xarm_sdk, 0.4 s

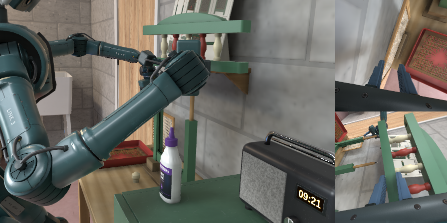R 446 -346 455, 47 88 1, -2 0 100, 22. L 616 304 241, 27 2 -96, -96 -9 -27, 30. Base. Camera 107 -1023 499, 38 90 -20, 92 -38 3
right.set_servo_cartesian([446.2, -346.2, 455.2, 89.5, 1.0, 152.2])
right.set_gripper_position(167)
left.set_servo_cartesian([616.2, 303.8, 240.5, -164.1, -0.5, -84.9])
left.set_gripper_position(229)
base.move(0.0, 0.0, 0.0)

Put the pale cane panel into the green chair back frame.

right.set_servo_cartesian([445.9, -346.1, 456.2, 89.2, 1.0, 152.2])
right.set_gripper_position(1)
left.set_servo_cartesian([632.7, 295.7, 242.7, -162.3, -0.3, -89.9])
base.move(0.0, 0.1, 0.0)
